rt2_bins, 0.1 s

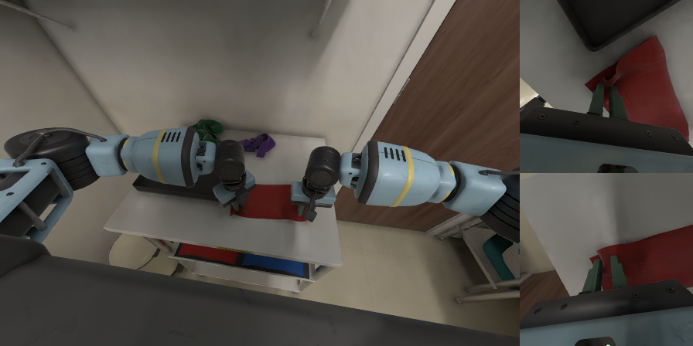R 455 -90 23, -1 0 -100, -3 100 0, 17. L 448 121 23, 0 -1 -100, 74 -67 0, 11. Base. Head 8 50. Camera 177 11 517, 64 9 -76, 15 -99 0

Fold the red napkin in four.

0 128 126 128 128 128 128 207 127 129 128 128 128 128 216 128 128 128 128 128
